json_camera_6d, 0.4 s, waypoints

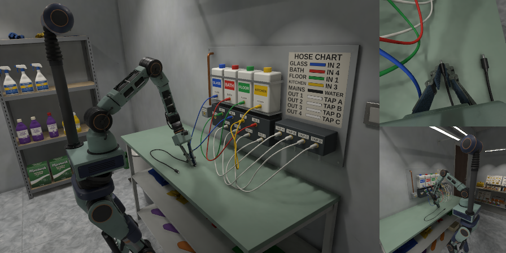R 14 205 1517, 40 92 -8, -73 26 -63, 15. Base. Camera 700, -6 -95 -32
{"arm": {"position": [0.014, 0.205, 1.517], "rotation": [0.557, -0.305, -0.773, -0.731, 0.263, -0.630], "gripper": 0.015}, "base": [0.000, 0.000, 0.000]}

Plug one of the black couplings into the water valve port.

{"arm": {"position": [-0.062, 0.082, 1.549], "rotation": [0.701, -0.335, -0.630, -0.555, 0.300, -0.776], "gripper": 0.008}, "base": [0.000, 0.000, 0.000]}
